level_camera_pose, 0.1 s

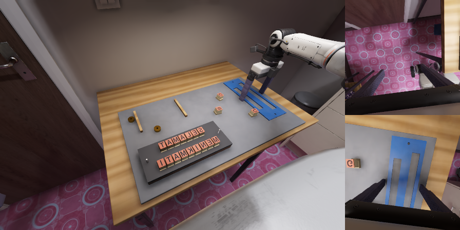R 398 436 546, 1 100 0, 91 -1 41, 121. L -418 321 34, 0 100 0, 90 0 43, 128. Base. Head -25 47. Camera 461, 0 73 68, 100 0 0
R600609386501600500591499541121 L396580258500600500590500543128 B500500500 E500500

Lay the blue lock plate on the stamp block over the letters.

R600609386500600500591500541081 E501500
